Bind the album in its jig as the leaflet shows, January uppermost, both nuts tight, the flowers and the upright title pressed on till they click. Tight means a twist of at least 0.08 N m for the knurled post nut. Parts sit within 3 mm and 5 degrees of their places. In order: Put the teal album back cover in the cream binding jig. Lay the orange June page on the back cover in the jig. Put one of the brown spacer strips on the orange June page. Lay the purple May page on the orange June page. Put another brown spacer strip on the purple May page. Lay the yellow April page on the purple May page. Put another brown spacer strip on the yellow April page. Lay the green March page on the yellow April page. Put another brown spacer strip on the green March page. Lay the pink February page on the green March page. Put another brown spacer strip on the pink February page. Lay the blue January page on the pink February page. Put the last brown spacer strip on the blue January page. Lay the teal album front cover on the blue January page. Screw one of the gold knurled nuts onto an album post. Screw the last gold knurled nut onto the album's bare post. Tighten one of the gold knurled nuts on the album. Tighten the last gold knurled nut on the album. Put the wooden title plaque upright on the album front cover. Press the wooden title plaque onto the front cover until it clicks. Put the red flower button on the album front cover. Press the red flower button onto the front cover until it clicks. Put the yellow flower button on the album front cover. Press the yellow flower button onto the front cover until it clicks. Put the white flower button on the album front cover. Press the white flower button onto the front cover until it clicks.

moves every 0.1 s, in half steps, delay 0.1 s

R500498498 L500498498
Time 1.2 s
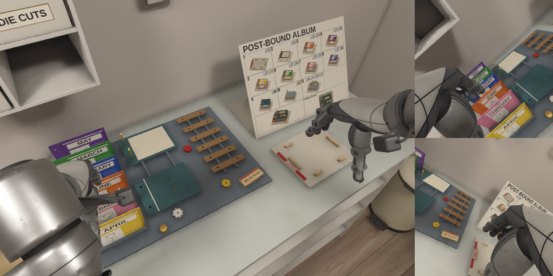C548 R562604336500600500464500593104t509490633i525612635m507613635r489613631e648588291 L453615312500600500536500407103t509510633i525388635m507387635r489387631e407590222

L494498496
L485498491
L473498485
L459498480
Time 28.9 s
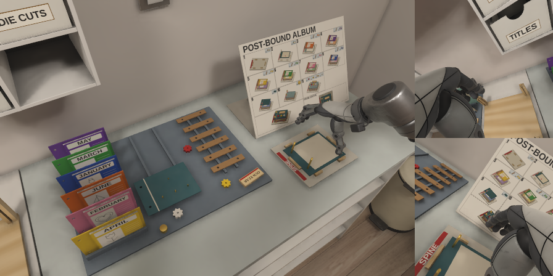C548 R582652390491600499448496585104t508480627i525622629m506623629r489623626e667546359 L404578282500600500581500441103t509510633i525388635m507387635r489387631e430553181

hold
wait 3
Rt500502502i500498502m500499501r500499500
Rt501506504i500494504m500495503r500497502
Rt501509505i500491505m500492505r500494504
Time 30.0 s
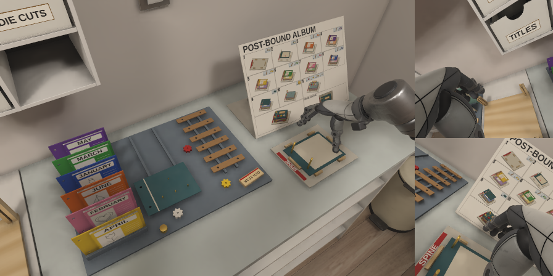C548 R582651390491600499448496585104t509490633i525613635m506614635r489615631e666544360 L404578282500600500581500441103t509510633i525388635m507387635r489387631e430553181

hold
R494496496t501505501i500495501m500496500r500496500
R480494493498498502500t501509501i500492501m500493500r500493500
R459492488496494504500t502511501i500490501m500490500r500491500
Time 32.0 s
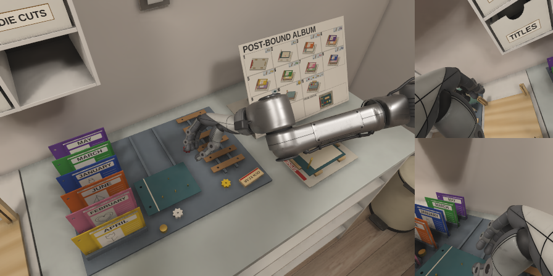C548 R491643368447578468440492579021t516532634i525569635m506570635r489571631e622605368 L404578282500600500581500441103t509510633i525388635m507387635r489387631e430553181

R398502470484510531500
R412502475485510527500e424576432
R429502480489510523500e434558438
R453502485493506516500e453542449
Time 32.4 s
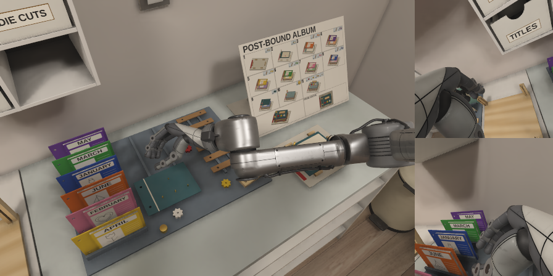C548 R467643361430561462446490584023t515531634i525570635m507571635r489571631e605624355 L404578282500600500581500441103t509510633i525388635m507387635r489387631e430553181

R474502493495504510500e470528466
R490502499496504506500e483516479
R498500500
hold
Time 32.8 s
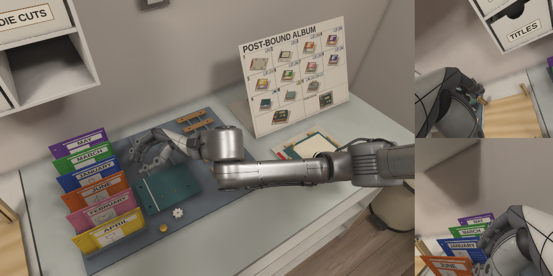C548 R459643358424553462450490586023t515531634i525570635m506571635r489571631e598630347 L404578282500600500581500441103t509510633i525388635m507387635r489387631e430553180

hold
hold
R498500498
R494504496
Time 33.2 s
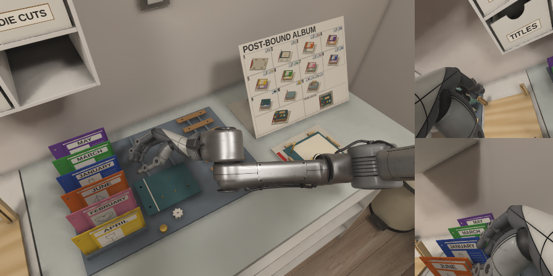C548 R459643358424553462450489586023t515531634i525570635m506571635r489571631e598630347 L404578282500600500581500441103t509510633i525388635m507387635r489387631e430553180

R488510493
R481514489500502500500
R479516487
R477516485
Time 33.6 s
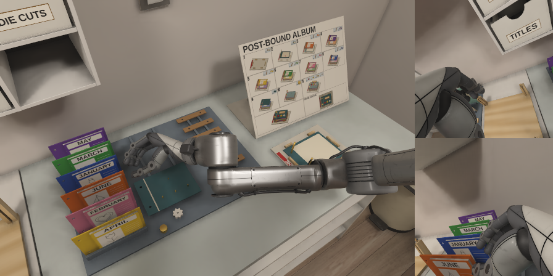C548 R455646357423552463451489586023t515531634i525570635m506571635r489571631e594632344 L404578282500600500581500441103t509510633i525388635m507387635r489387631e430553180

R475516485
R475516485
R477516485
R479514485
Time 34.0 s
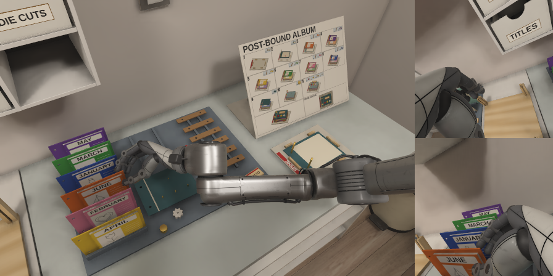C548 R450650354423553463451489586023t515531634i525570635m506571635r489571631e588634339 L404578282500600500581500441103t509510633i525388635m507387635r489387631e430553180

R483510489
R490506493
hold
hold
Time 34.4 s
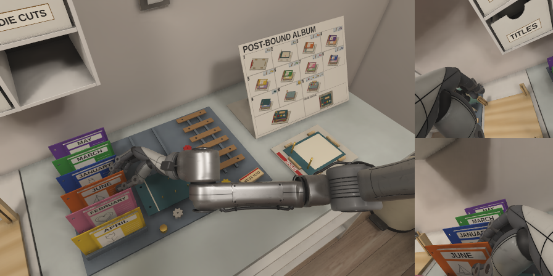C548 R446652351423553463451489586023t515531634i525570635m506571635r489571631e584636336 L404578282500600500581500441103t509510633i525388635m507387635r489387631e430553180

Rt500502500i500499500m500499500r500498500
Rt501505500i500496500m500496500r500495500
Rr500495500
Rt501504500i500496500m500496500r500495500
Rt501504500i500496500m500496500r500495500
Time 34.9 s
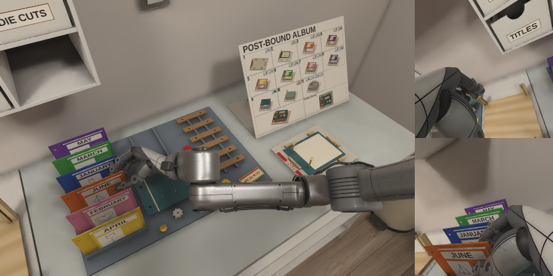C548 R446652351423553463451489587016t516535634i525567635m506568635r489567631e584636335 L404578282500600500581500441103t509510633i525388635m507387635r489387631e430553180

Rt501504500i500496500m500496500r500495500
Rt501504500i500496500m500496500r500494500
Rt501504500i500495500m500496500r500494500
Rt501504500i500495500m500496500r500495500
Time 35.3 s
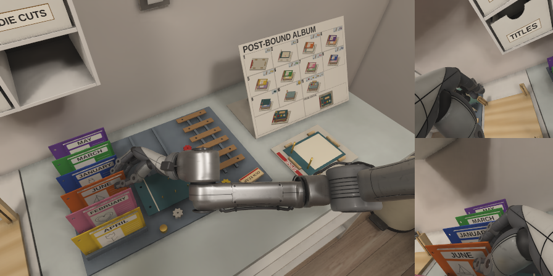C548 R446652351423553463451489587007t517540634i525562635m506563635r489560632e584636335 L404578282500600500581500441103t509510633i525388635m507387635r489387631e430553180

Rt500499500i500499500m500495500r500499499
Rm500495500
Rt501510497i499494498m500499499r500497499
Rt503527490i497485495m500495497r500497499
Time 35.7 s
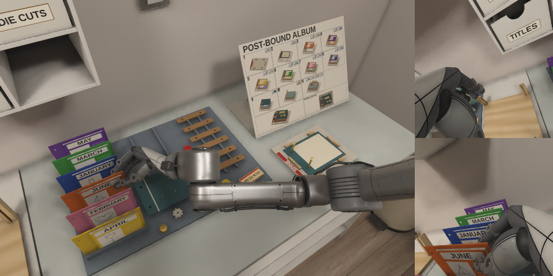C548 R446652352423553463451489587005t517539635i525561636m507559636r489558631e584636335 L404578282500600500581500441103t509510633i525388635m507387635r489387631e430553180

Rt505540480i496478490m499491494r500495498
Rt506542477i495476488m499488494r500493497
R504494502t506541477i496475487m499488493
R506486502t505541477
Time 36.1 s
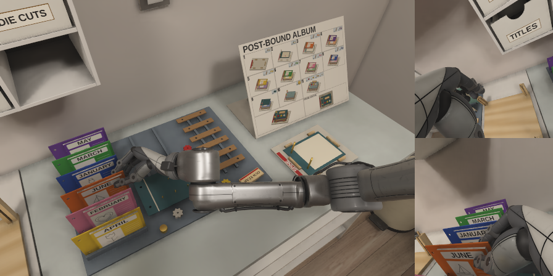C548 R446652352423553463451489586000t517543634i524559636m506559635r489558632e584636335 L404578282500600500581500441103t509510633i525388635m507387635r489387631e430553180

R510478503t505541477e503490522
R512470505t505541477m499488494
R516466507t505541477
R521462511t505541477
